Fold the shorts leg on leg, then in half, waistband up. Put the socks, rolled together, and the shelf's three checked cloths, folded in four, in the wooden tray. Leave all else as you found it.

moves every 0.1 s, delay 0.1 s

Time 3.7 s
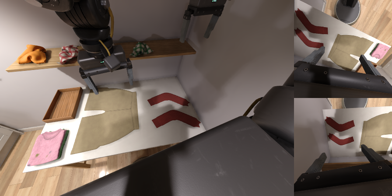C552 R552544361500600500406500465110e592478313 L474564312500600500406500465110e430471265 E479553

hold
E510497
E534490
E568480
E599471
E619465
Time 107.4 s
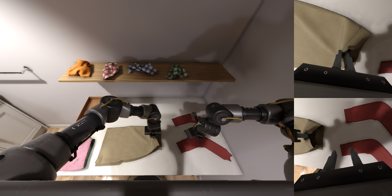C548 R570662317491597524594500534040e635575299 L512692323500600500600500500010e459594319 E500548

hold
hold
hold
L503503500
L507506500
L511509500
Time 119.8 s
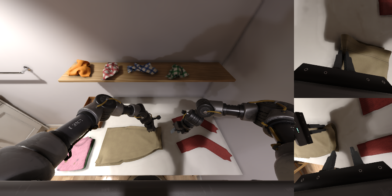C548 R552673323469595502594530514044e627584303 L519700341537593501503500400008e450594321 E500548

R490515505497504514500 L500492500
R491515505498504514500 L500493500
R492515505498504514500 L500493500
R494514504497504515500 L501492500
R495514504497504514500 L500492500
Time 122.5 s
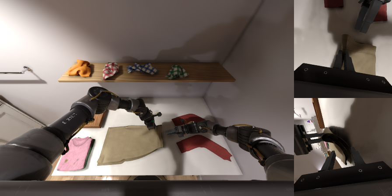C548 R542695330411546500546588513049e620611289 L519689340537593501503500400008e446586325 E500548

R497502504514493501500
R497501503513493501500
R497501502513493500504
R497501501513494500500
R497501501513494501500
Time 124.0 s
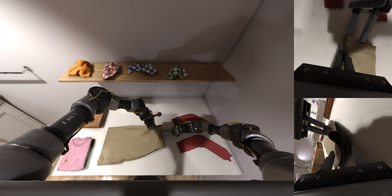C548 R535697332410544500536573558053e614612293 L519689340537593501503500400008e446586325 E500548

R494500500
R494500500
R494500499
R494500499
R494500500
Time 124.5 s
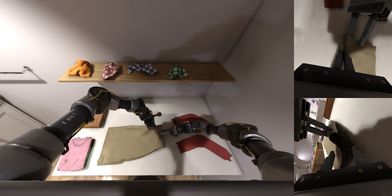C548 R532697332410544500536573558053e613613294 L519689340537593501503500400008e446586325 E500548

R494500500
R495500500
R494500500
R494500499
R494501499
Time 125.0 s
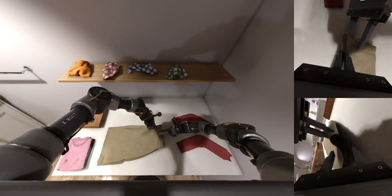C548 R529697332410544500536573558053e611613294 L519689340537593501503500400008e446586325 E500548

R495501499
R495501499
R495500498500500500497
R495501497
R496501496
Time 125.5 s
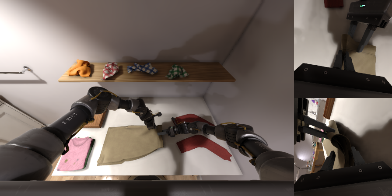C548 R526697331410544500536573558050e610614294 L519689340537593501503500400008e446586325 E500548

R497501495
R497501495
R497502495
R497502495
R497501495
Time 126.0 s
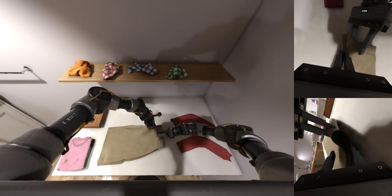C548 R525698329410544500536573558050e610615293 L519689340537593501503500400008e446586325 E500548

R498501496
R499500498
hold
hold
R500500500500500500490
hold
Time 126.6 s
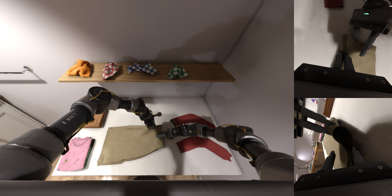C548 R524699327410544500536573558049e610616293 L519689340537593501503500400008e446586325 E500548

hold
hold
R500500500500500500490
hold
R500500499500500500490
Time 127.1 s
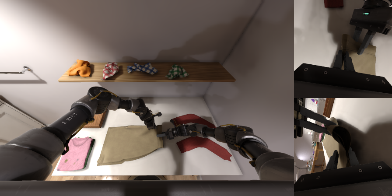C548 R524699327410544500536573558030e610616293 L519689340537593501503500400008e446586325 E500548

hold
R500500500
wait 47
R500500500500500500490
hold
hold
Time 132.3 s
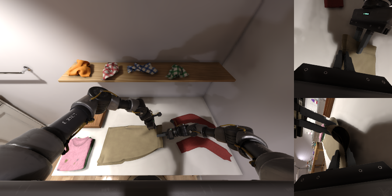C548 R524699327410544500536573558018e610616293 L519689340537593501503500400008e446586325 E500548

hold
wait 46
R500499499500500500495
R500499499500500500495
R500500500
hold
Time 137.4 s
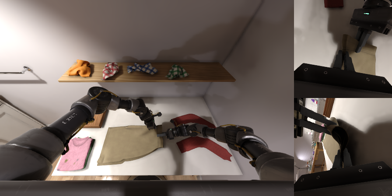C548 R524699327410544500536573558006e610616293 L519689340537593501503500400008e446586325 E500548

hold
hold
R500500500500500500490
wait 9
L500500500500499500512
hold
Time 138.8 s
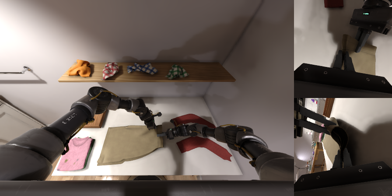C548 R524699327410544500536573558005e610616293 L519689340537593501504500400008e446586325 E500548

L500500500500500500500
hold
L500500500500500500510
hold
hold
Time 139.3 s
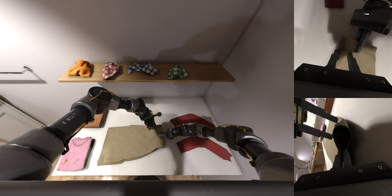C548 R524699327410544500536573558005e610616293 L519689340537593501504500400030e446586325 E500548

hold
L499496500
L495486500
L491475500
L486465499
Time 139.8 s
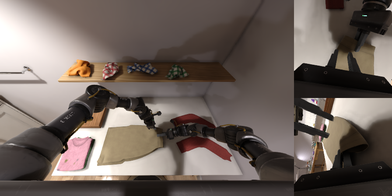C548 R524699327410544500536573558005e610616293 L518685340537593502504500400030e444584326 E500548

L481460500500499500500
L477463500499495501500
L475469499499491502503
L471473500499488502500
L467475499499487502504
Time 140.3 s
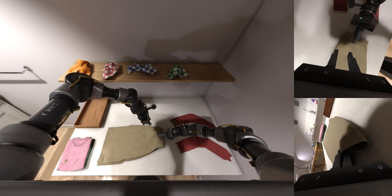C548 R524699327410544500536573558005e610616293 L505665340535594506516500401033e427568330 E500548

L463477498498486503500
L461478497498485503500
L460480497499485503500e468480495
L459481496499486503504e468481493
L457482496499486503500e468482491
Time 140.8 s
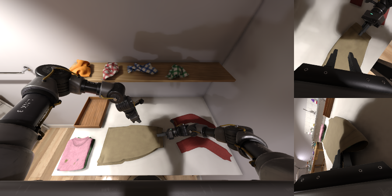C548 R524699327410544500536573558005e610616293 L484653339528595512542499409038e410558327 E500548

L456483496499486502500e467483488
L455485495498486502500e467482486
L456485495498486503500e469485486
L457486495499486503500e469487484
Re501499501 L457487495499487502503e468487482
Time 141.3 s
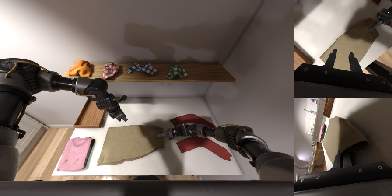C548 R524699327410544500536573558005e610616293 L463645337521596516562500422038e395551322 E500548

L457487494499488501500
L457487493498488501500
L458486493498489501500
L457488491498489501500
L456488490499489501500
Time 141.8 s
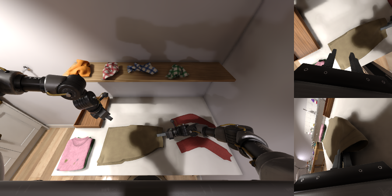C548 R524699327410544500536573558005e610615293 L437637333515597518579499439041e373544306 E500548

L454489490499488501500e469491466
L454489490498488501500
L455489490498489501500
L454490488499489502500
L453491488499489502500
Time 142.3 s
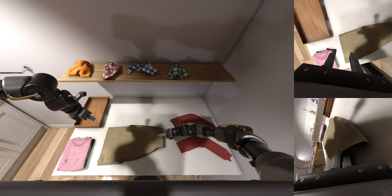C548 R524699327410544500536573558005e610615293 L414632328510598518590499456041e360542290 E500548

L453492488498489501500
L452492487498488501500
L452493486499488501500
L455494487499489501500
L464496490499492501500
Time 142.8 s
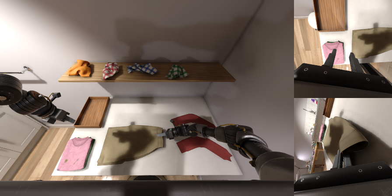C548 R524699327410544500536573558005e610615293 L389628321505598518597499476041e348545267 E500548

L477498494499495501500
L489499497499497501500
hold
L501500501
hold
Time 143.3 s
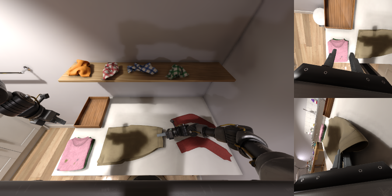C548 R524699327410544500536573558005e610615293 L380627319503599517599500483041e345547258 E500548

hold
R501499499500501500500 B500500501
L499500499 B500500502
L499500497 B500500504
R502500500 L498499497500499500500 B500500506
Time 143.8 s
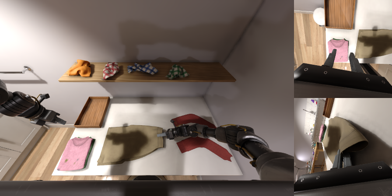C548 R524699327410544500536573557005e611615293 L380627318503599517599500483041e345547258 E500548

R503500499 L497499497 B500500508
R504500499500501500500 L497500496 B500500509
R505500499500502500500 L498500496500499500500 B500500510
R506500498500502501500 L498500497 B500500511
R508500498500502501500 L498500498 B500500513
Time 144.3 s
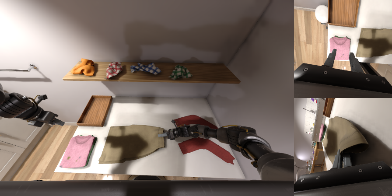C548 R527699327410544502538573557005e613615291 L379627317502599517599500485041e345548256 E500548

R509500498500502500500 L498500497 B500500515
R509499498500502500500 L498500497500499500500 B500500515
R509499497500503500500 L498500497 B500500516
R511500497500503500500 L498499498 B500500518
R512500497500503501500 L499499498 B500500519
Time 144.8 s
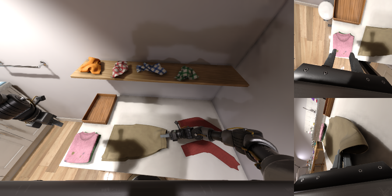C548 R532699325411544507540573555005e617615288 L378627315502599517599500486041e344549254 E500548

R513500496500504501500 L499500498500499500500 B500500520
R514500495500504500500 L498500498 B500500520
R514499495500504500500 L498500498 B500500521
R515500495500504500500 L499500498 B500500522
R515500494500504500500 L499500498 B500500523
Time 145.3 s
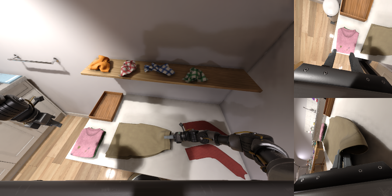C548 R539699323411544513544573552005e623614282 L377627314502599517599500487041e344549253 E500548

R516500494500504501500 L499500498 B500500524
R516500493500504501500 L499500498500499500500 B500500524
R517500493500505500500 B500500524
R516499493500505500500 B500500525
R517500492500505500500 L499500499 B500500525
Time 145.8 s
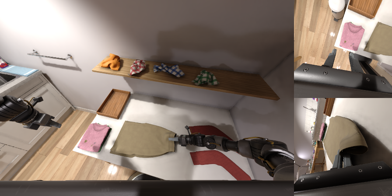C548 R547699320413544520548573548005e629613275 L376627313502599517599500487041e344549253 E500548

R517500492500505500500 B500500525
R517500492501505501500 B500500524
R517500491501505501500 B500500525
R516500490500505500500 B500500524
R516500490500505500500 B500500524
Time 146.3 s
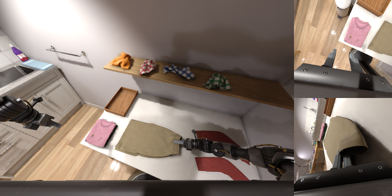C548 R557699315415544529553573543005e636611266 L376627313502599517599500487041e344550251 E500548

R516500491500505501500 B500500524
R516499491500505501500 B500500524
R515499490500505500500 L501499501 B500500523
R515500489500505500500 B500500522
R514500490500504500500 L501500501 B500500521
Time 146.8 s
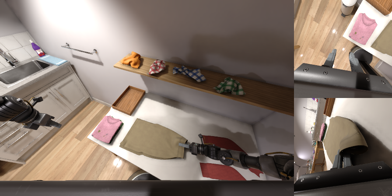C548 R566699309418544537556573538005e640609259 L376627314502599517599500487041e344549252 E500548

R514500490500504500500 L501500502500501500500 B500500521
R513500490500504500500 L501500502 B500500520
R512500490500504501500 L502500502 B500500519
R512500490500504501500 B500500518
R512500491500504500500 L502500502 B500500516
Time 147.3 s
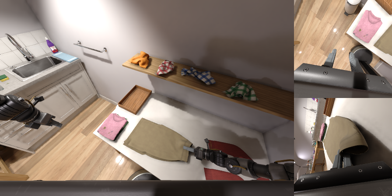C548 R572699304421544542559574534005e643608253 L377627314502599517599500487041e344549254 E500548

R510500491501504500500 L502500502500501500500 B500500515
R510500491501504500500 L502500503 B500500514
R509500492500503500500 L502500502 B500500513
R508500493500503500500 L502500502 B500500511
R507500493 L502500502500501500500 B500500510
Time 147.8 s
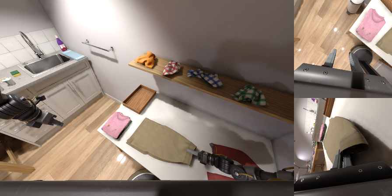C548 R578699300424544547561573530005e644607247 L378627316502599517599500486041e344549255 E500548

R507500493500502500500 L502500503 B500500509
R506500495500502500500 L502500503 B500500508
R504500495500502501500 L502500503 B500500506
R504500496500502501500 L502499503500501500500 B500500504
R504500496 L503499503e502495505
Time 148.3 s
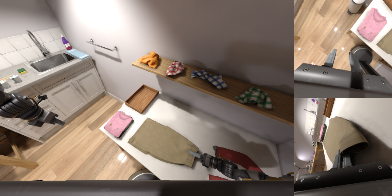C548 R581699297426544551562574527005e645606244 L379627317503599517599500484041e345548257 E500548

R503500497500501500500 L503500503e501495504 B500500501
R502500498 L502500503
L502500502500501500500
R501499499
hold
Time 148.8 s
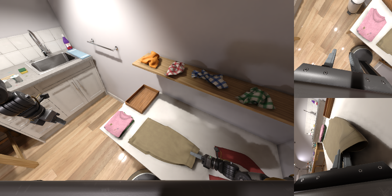C548 R582698295426544551562574527005e646606244 L380627318503599517599500483041e345546258 E500548

L500500500
hold
hold
R500499500498501501500
R500499500495503502500
R500497500492505502500
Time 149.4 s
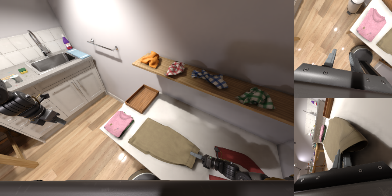C548 R582698295426544551562575524005e646605243 L380627319503599517599500483041e345546258 E500548

R499496501491506503500
R498495501490506504500
R497495502489506504500
R497493502489506504500
R496492502490506504500
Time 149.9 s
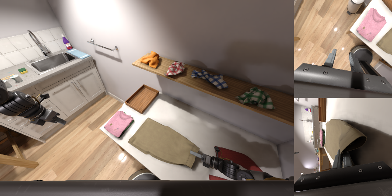C548 R581696296429550550558581502005e648601243 L380627319503599517599500483041e345546259 E500548

R495492503490506504500
R495492503490506503500
R495491503489506503500
R494490503489506504500
R494490504490506504500
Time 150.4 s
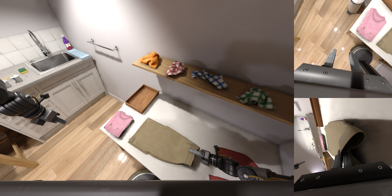C548 R578691298432555548552583479005e650597244 L380627319503599517599500483041e345546259 E500548

R494490504490506503500
R493490505491504500500
R492489504492502496500
R490488506493501493500
R488486507494500492500
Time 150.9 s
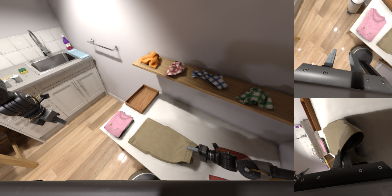C548 R574685300437564543553577463005e652593247 L380627319503599517599500483041e345546259 E500548

R486484508494500491500
R485483509494500491500
R484483509494500491500
R484483509493500491500
R484484509493500491500
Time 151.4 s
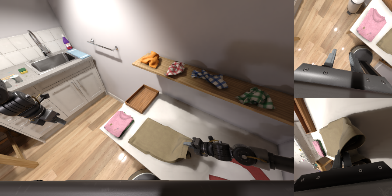C548 R566677305449578536564563455005e652592255 L380627319503599517599500483041e345546259 E500548

R484484510493499491500
R485486510493499491500
R485487509493500491500
R485488508493500490500
R485487509492500489500
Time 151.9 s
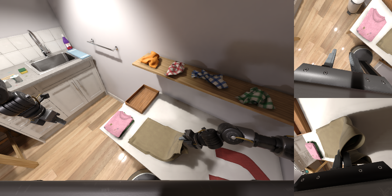C548 R558670310461588526572547450005e646594270 L380627319503599517599500483041e345546259 E500548

R485488509492500489500
R485488509492500489500e460490560
R485489509492499489500e457482559
R485490509492499489500e455477555
R485493509492500489500e454475549
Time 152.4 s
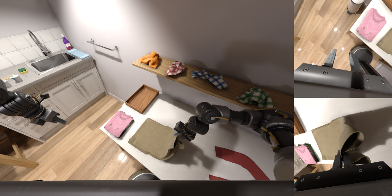C548 R550663315478597515580526446005e628590299 L380627319503599517599500483041e345546258 E500548

R485494509492500489500e453474543
R485497509492500489500e452475537
R485500510492500489500e452480530
R484504510492500489500e451481526
R484507511493500489500e450483522
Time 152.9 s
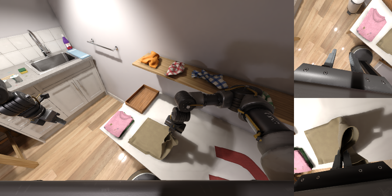C548 R541662321500600499582499443005e599576323 L380627319503599517599500483041e345546259 E500548

R484510511493500489500e450488517
R484511510493500490500e450490513
R484512510495500492500e453492509
R485512511496500494500e460495505
R486514510497500496500e463496503
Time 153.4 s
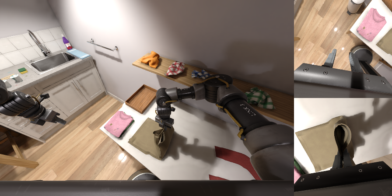C548 R534667326516598489581481444005e578572329 L380627319503599517599500483041e345546258 E500548

R487515509498500497500e467498501
R487516510499500498500e470504499
R487517509499499498500e472511497
R486518509499499498500
R487518509499500498500
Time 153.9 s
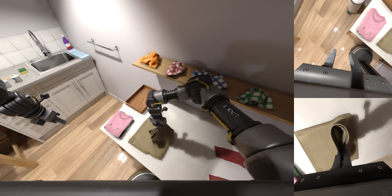C548 R525677332521596485580474446005e557574328 L380626319503599517599500483041e345546258 E500548

R487518509499500498500
R487517509500500498500
R485517510
R485517510501500501500
R484517510
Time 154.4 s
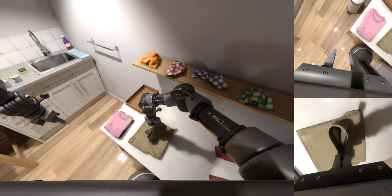C548 R518687337523596484579472446005e542582323 L380626319503599517599500483041e345546258 E500548

R485516509501500501500
R488512507502500501500
R492509505
R496505503
R499501501
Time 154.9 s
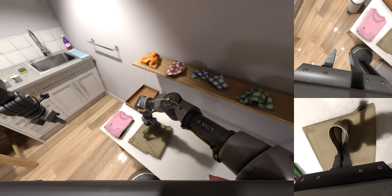C548 R512693341521597485579474445005e533588317 L380627319503599517599500483041e345546259 E500548

hold
hold
hold
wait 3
R500499501e499507496
Re499511493
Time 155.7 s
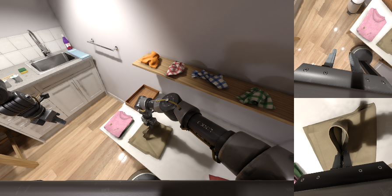C548 R512693341521597485580474445005e532589316 L380626319503599517599500483041e345546258 E500548

Re499511493
Re499510493
R500500500
Re498506495
hold
